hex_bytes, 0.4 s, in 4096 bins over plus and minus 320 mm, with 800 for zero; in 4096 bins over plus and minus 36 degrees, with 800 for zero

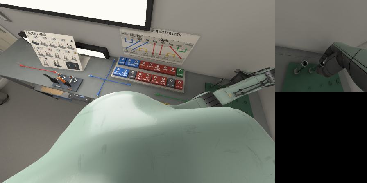R 713 610 350, 1 100 0, 71 0 71, 8, tips 20 38 149, 21 77 150, 8 52 90, -13 49 80. Base. Camera 1641, 0 91 41, 100 0 0

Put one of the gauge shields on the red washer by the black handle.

800800800800800800FFF8018127FB8057EF7FB800800800800800800800800800
